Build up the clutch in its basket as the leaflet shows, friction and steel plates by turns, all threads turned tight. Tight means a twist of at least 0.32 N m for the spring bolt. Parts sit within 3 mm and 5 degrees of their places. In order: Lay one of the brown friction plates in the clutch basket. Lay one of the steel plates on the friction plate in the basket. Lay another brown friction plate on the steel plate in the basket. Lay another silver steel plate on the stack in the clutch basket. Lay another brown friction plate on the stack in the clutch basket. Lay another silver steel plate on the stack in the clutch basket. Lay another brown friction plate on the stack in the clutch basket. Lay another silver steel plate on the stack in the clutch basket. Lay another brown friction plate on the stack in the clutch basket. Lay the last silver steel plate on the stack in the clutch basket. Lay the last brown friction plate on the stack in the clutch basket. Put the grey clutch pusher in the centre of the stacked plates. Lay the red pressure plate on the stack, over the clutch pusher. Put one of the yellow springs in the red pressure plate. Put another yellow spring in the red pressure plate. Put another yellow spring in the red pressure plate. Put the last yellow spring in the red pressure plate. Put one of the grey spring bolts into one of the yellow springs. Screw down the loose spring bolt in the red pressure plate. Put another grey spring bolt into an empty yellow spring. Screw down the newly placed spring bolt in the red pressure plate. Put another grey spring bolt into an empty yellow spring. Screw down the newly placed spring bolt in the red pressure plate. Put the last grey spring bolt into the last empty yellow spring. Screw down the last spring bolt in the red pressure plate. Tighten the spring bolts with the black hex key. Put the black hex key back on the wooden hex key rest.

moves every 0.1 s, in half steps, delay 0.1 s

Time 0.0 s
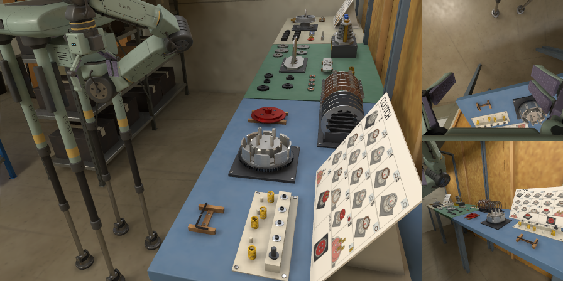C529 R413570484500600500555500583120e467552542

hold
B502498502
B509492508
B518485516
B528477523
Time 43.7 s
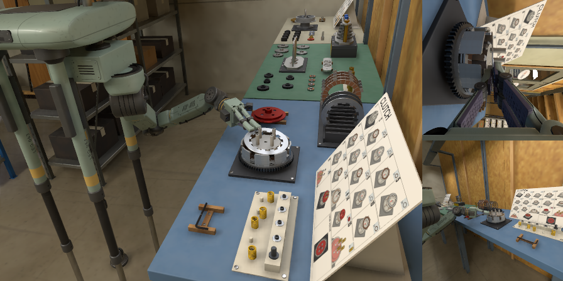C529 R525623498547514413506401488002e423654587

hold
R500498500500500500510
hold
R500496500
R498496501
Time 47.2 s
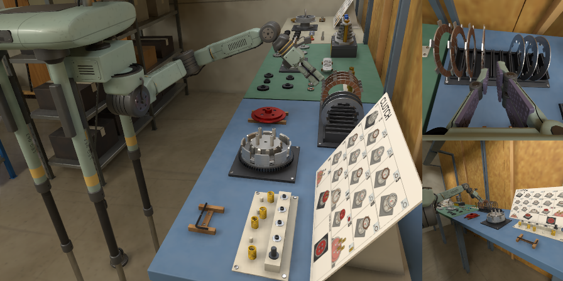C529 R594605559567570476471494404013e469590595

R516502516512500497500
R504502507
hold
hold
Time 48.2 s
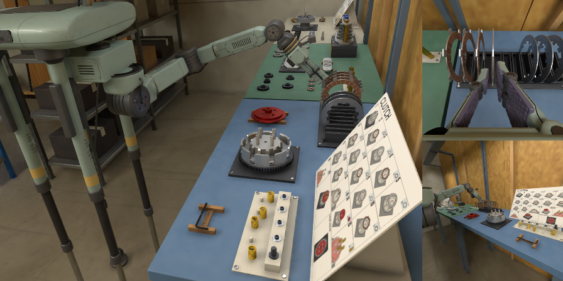C529 R596605561568571480471500404013e471589594

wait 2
R506506499
R512514497
R524524493
R529530490
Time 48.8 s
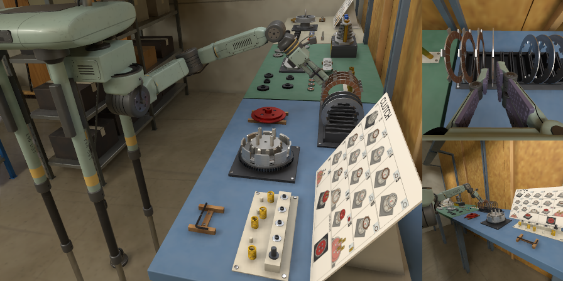C529 R598607561568571480471500404013e472591593

R526526489
R518518494
hold
hold
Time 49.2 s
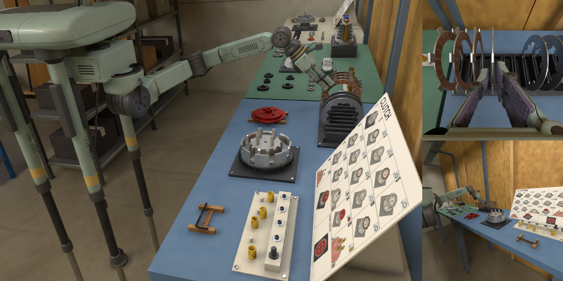C529 R602612559568571480471500404013e476592591

R500500500
R500500500500500500486
hold
hold
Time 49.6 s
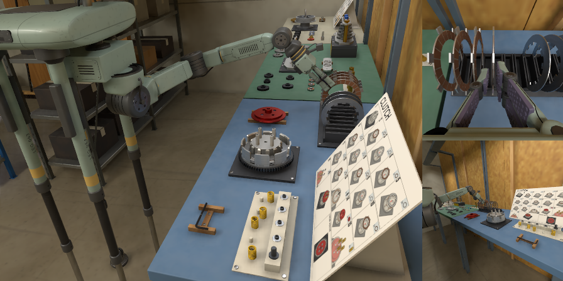C529 R602612559568571480471500404007e476592591

hold
hold
hold
hold
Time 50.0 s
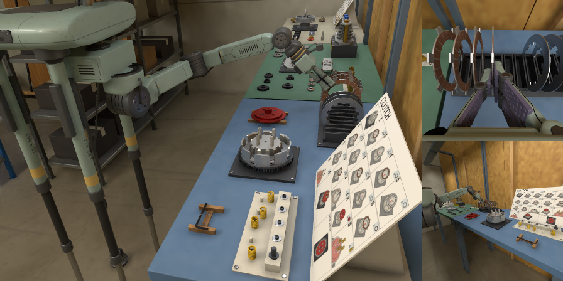C529 R602612559568571480471500404002e476592591

hold
hold
hold
R500498500
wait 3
R500492500
R500480500
R494466501
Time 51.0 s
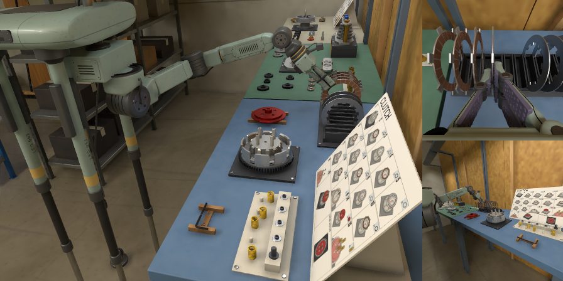C529 R603611559568571480471500404002e476591590

R484454505
R463446512
R441444518
R417448528498500501500
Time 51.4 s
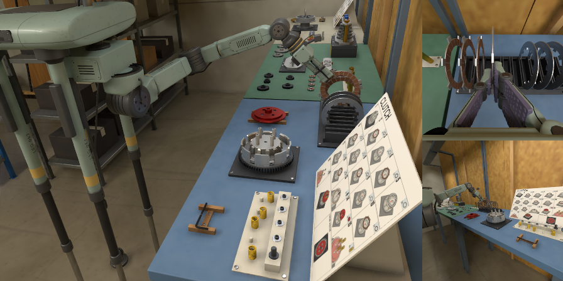C529 R595600562568571480471500404002e470586593

R399454533495500503500
R393464527485500506500
R396470512476500510500
R404478482466500513500
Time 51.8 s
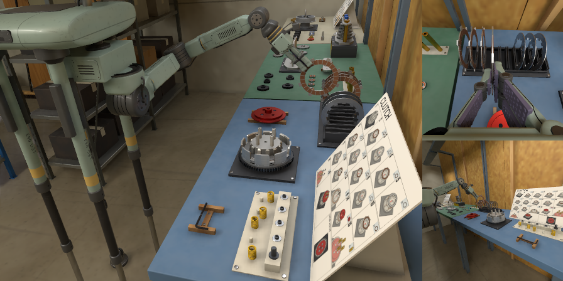C529 R576592566567570476472493404002e454586602

R412486452457498518500
R423496420451498519500
R427502399447498520500
R431508390448500519500
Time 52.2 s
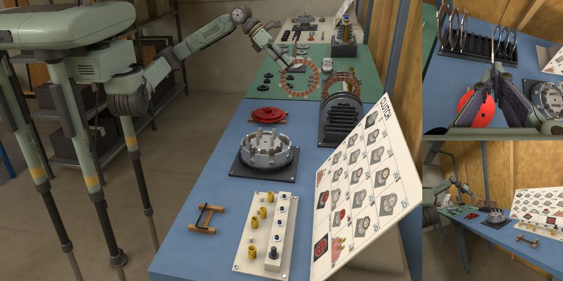C529 R557590551559566452478457413002e445593605

R430510388448500519500
R432516391449500520500
R431524390448498521500
R432530391448498519500
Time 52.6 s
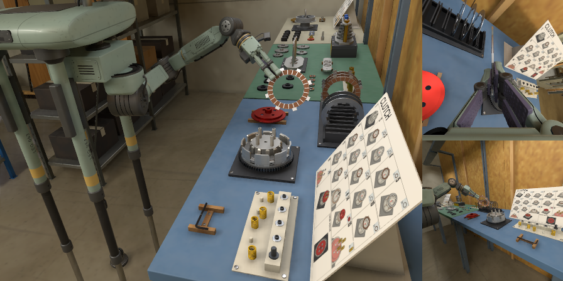C529 R542593528552552432487426434002e440606605

R434536395452500517500e475592489
R440542401452500517500e476598482
R444550408451498519500e470602476
R455548427455498517500
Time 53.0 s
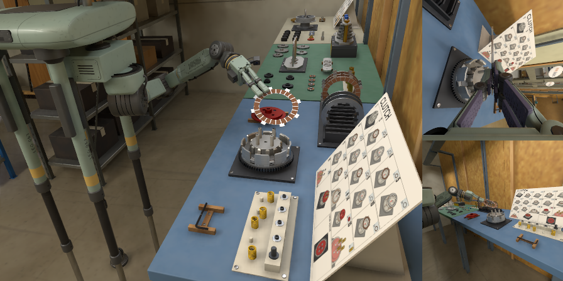C529 R531600509548534419496409460002e434625602

R463546445460500514500
R478536466469500511500
R489526481479500508500
hold
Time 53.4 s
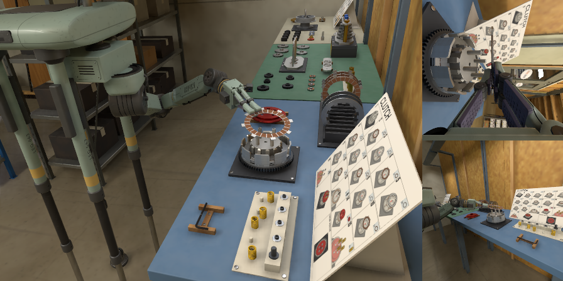C529 R525609499547515413506401485002e428642596

R497504499
hold
R500500500
R502502499
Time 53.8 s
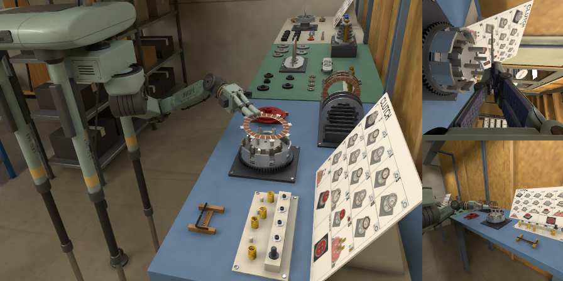C529 R524610499547514413506401487002e427642595

R500510500
R498522501
R498536501
R500548500
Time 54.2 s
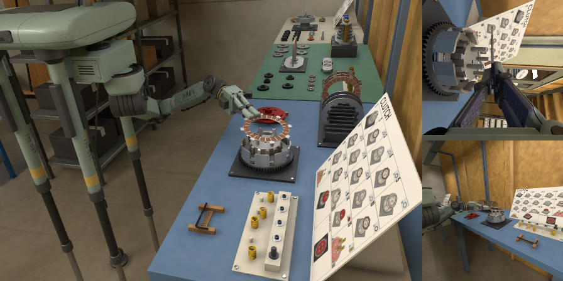C529 R524613499547514413506401487002e425645593

R500546500
R500536500
R500522500
R500512500
